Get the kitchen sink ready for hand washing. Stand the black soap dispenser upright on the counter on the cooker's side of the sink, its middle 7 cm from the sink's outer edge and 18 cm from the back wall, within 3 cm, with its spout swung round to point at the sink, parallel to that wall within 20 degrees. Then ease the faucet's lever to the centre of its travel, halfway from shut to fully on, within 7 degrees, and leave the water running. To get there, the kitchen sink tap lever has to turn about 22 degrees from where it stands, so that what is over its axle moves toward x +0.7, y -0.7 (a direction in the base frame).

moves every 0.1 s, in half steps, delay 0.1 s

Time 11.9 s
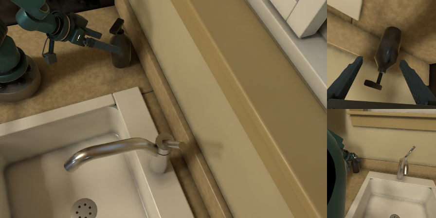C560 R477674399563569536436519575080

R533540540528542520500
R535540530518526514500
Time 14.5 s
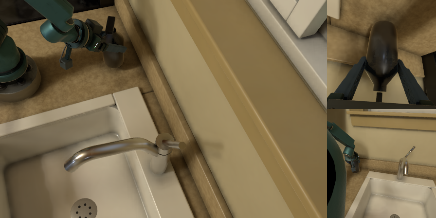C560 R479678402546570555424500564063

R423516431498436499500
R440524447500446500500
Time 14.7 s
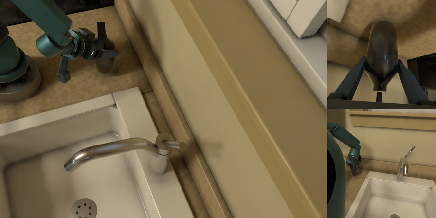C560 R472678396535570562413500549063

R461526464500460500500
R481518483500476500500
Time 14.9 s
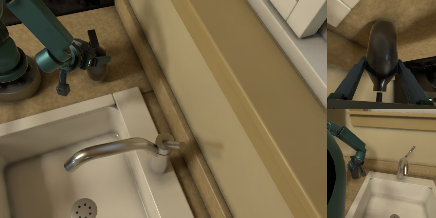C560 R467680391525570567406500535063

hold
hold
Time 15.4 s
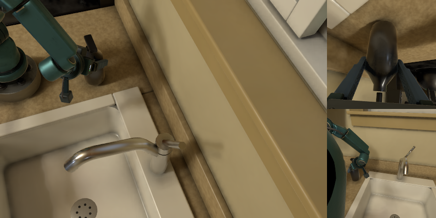C560 R466682390520570568404500528063

R500506500
R500512500501498498500
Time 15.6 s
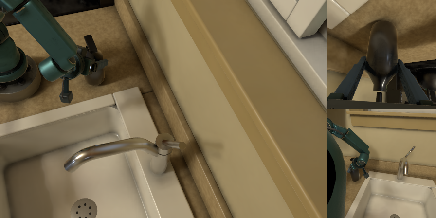C560 R466683390520570568404500528063

R500514500
R501512498
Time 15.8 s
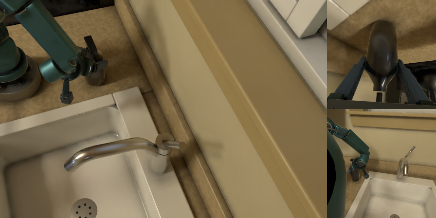C560 R466684390520570569404500527063

hold
R500504500500500500517
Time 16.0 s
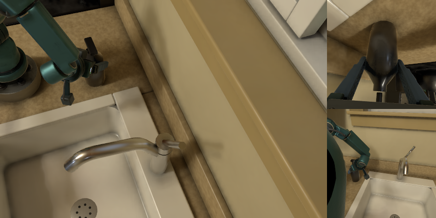C560 R466685390519570569404501527063

R500502500
hold
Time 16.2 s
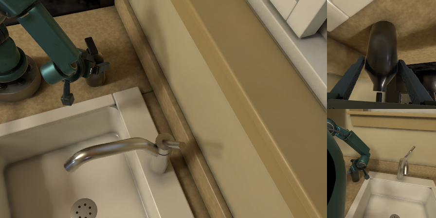C560 R466685390519570569404501527080

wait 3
R496484483
R493466465496502498500
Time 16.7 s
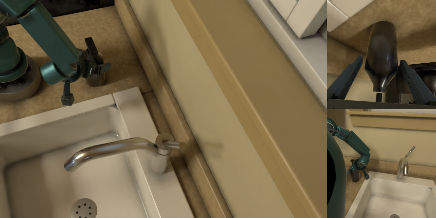C560 R466685390519570569404501527080

R498444438481508483500
R509432421463512469500
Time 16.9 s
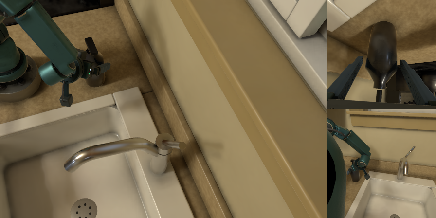C560 R465683387520570568404501527080

R527426409451508458500
R544424406443502455500
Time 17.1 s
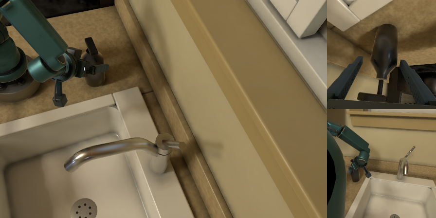C560 R466677381527574561405511530080

R557422405436494456500
R566420404435488460500
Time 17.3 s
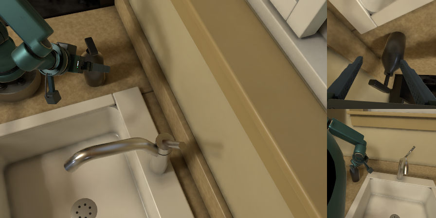C560 R469671373538579548408528528080

R571420404432482465500
R575418403431480469500
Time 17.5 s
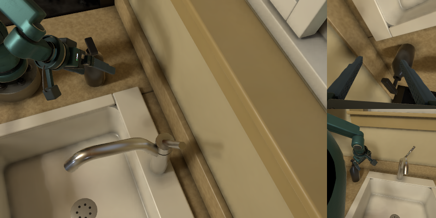C560 R474664365547582534412543518080

R578418402429480473500
R579418403428480476500
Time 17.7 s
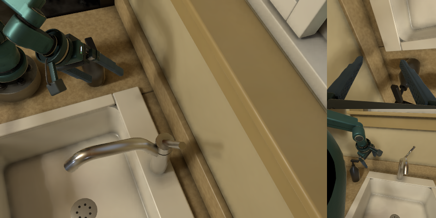C560 R480658357553582521415553503080

R578422401425480482500
R578424401423480487500
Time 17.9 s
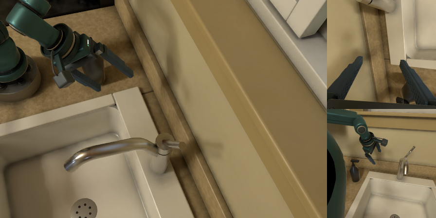C560 R487651348558581507420558486080

R577430398423482492500
R578436396424484496500
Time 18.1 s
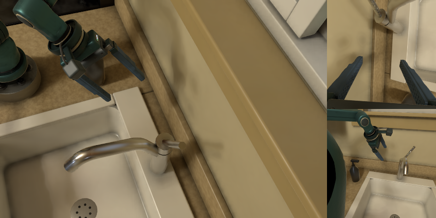C560 R493644340561579492424556468080

R576450395423484503500
R573464398427486509500
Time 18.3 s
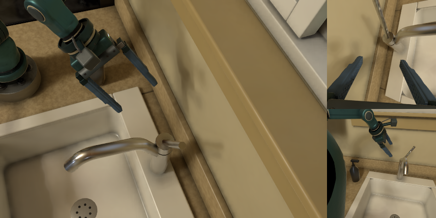C560 R500638331563575478426548453080

R559482416439490511500
R544494436454492511500
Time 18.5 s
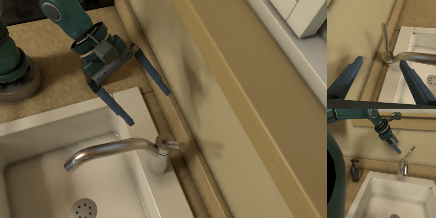C560 R506635322563570465428535440080

R524502462474496506500
hold
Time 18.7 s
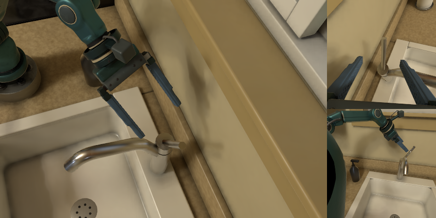C560 R511634316561566456428523434080

R502502494496500500500
hold
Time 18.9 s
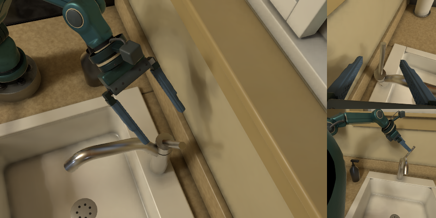C560 R512634314561564454429519432080

hold
R500500500
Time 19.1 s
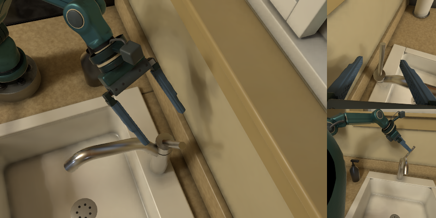C560 R512634314561564453429518432080

hold
hold
R510512491500500500488
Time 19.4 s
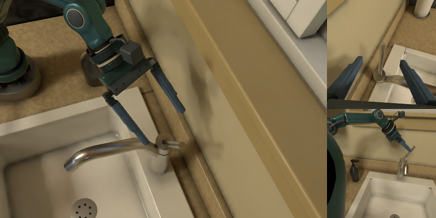C560 R512634314561564453429518432080

R520524482500500500472
R530536474
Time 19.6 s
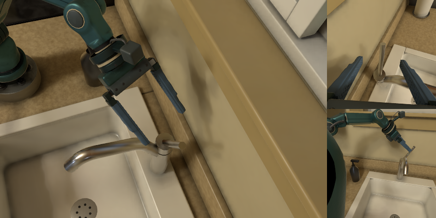C560 R512634314561564453429518432072

R536540470500500500489
R536538472
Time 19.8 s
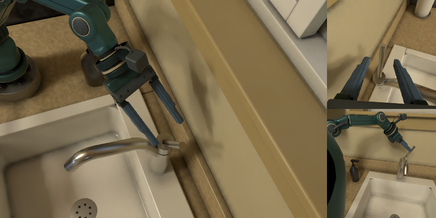C560 R515637312561564453429518432052

R532534474500500500494
R525526482
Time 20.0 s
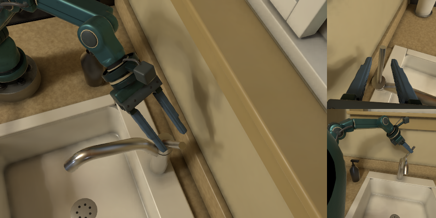C560 R518641309561564453429518432041

R519520486500500500491
R512512492
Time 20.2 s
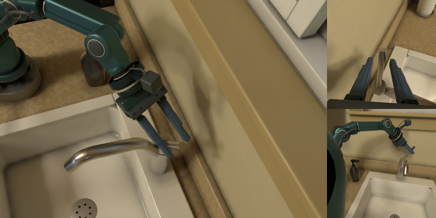C560 R520643307561564453429518432035

R507506494
hold
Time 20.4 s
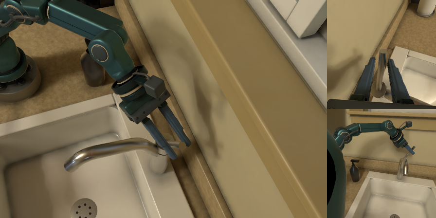C560 R521645307561564453429518432026

hold
hold
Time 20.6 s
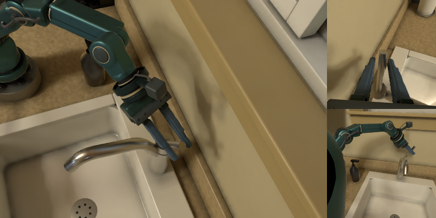C560 R522645306561564453429518432026

R500500500500500500474
hold
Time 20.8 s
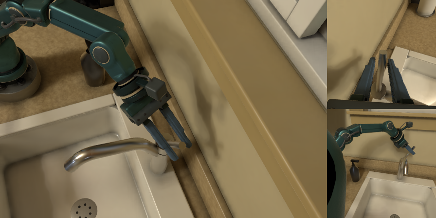C560 R522645306561564453429518432026

hold
hold
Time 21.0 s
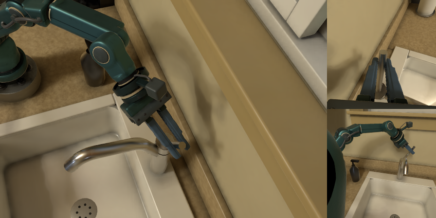C560 R522645306561564453429518432015

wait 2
R502502496503502499500
R504506491503502497500
R507510483507504494500
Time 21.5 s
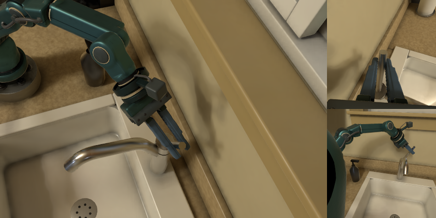C560 R522645306561565454429518432015

R509514478508506492500
R510516476508508492500
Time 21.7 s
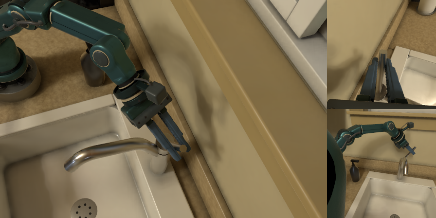C560 R522646305561565455428521433015

R510518476508510492500
R508520475508510492500
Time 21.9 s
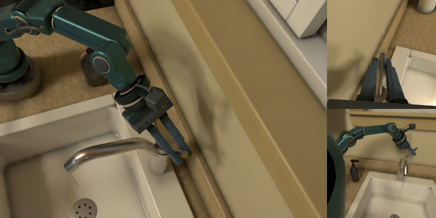C560 R523647303561565455428524435015

R507522477508510492500
R506520481507508494500
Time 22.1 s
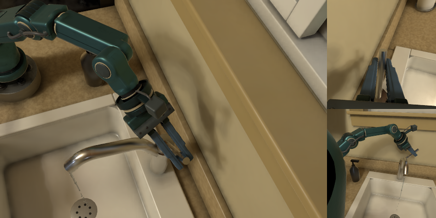C560 R524648302562565455426527438015

R504516484504508495500
R502512490503506497500
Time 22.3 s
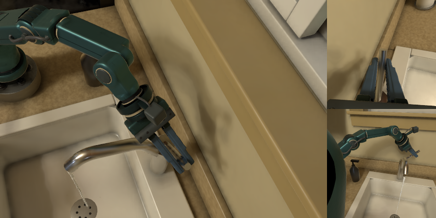C560 R524649300562564455426529440015

hold
hold
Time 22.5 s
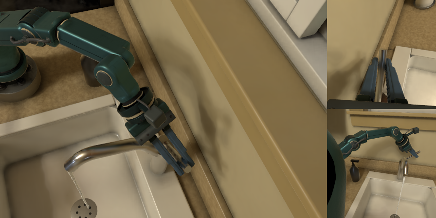C560 R525650300562564455425530441015

R500504496
hold
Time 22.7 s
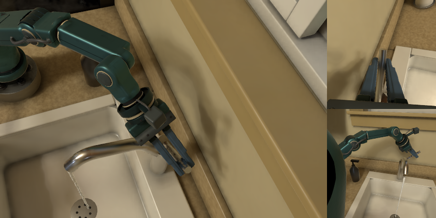C560 R525650300562564455425531441015

hold
hold
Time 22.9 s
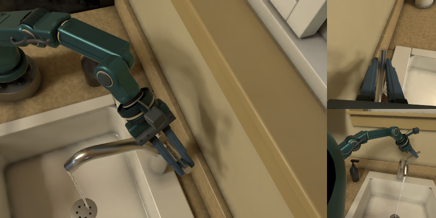C560 R525650300562564455425531441015

hold
hold
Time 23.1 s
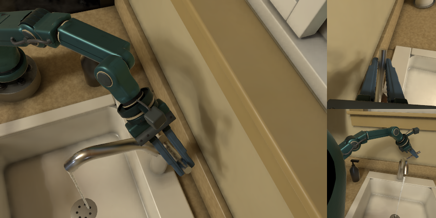C560 R525650300562564455425531441015

hold
R499502497500500500517
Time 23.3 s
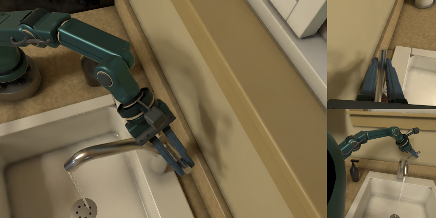C560 R525650300562564455425531441015

hold
R497496501500500500539
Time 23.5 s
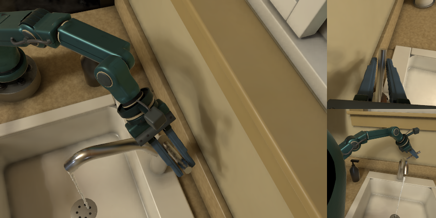C560 R524651299561565455425530441031

R486482512
R470464524500500500515
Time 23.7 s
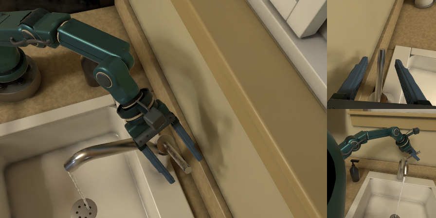C560 R524650300561565455425531441058

R449444539
R434432548500500500507
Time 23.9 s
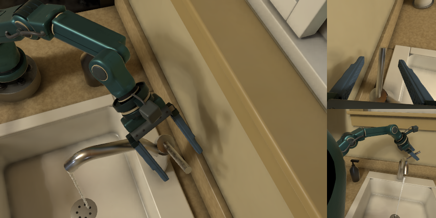C560 R522647302562565455425531441073

R438436545
R450450537
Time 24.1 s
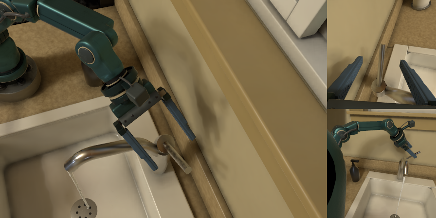C560 R516641306562564455425531441080

R469472522
hold
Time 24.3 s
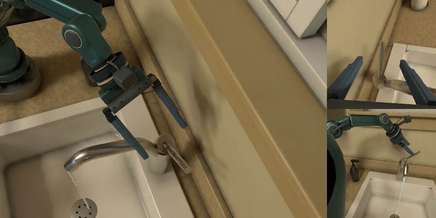C560 R512637309562564455425531441080

hold
R500500500
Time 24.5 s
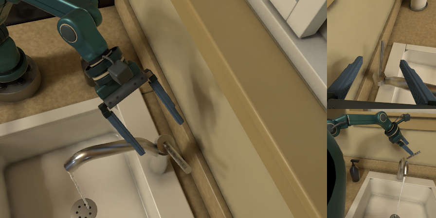C560 R511636310562565455425531441080

hold
hold
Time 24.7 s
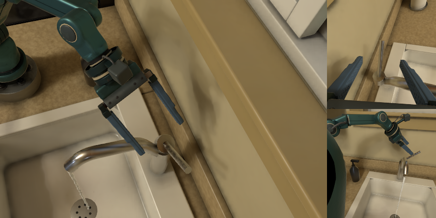C560 R511636310562565455425531441080

R500500500
hold
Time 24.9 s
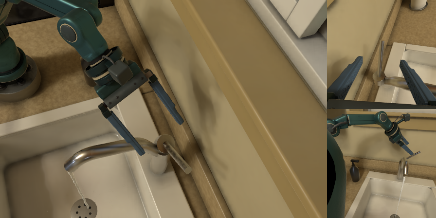C560 R511636310562565455425531441080

hold
hold
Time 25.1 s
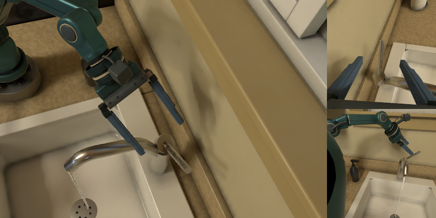C560 R511636310562565455425531441080

hold
hold
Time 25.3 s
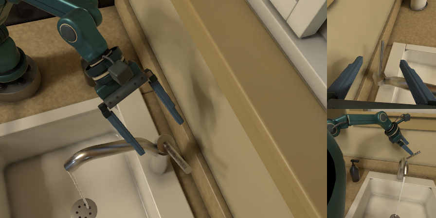C560 R511636310562565455425531441080

hold
hold
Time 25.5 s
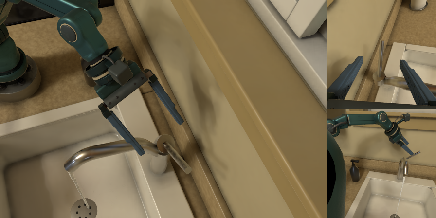C560 R511636310562565455425531441080

hold
hold
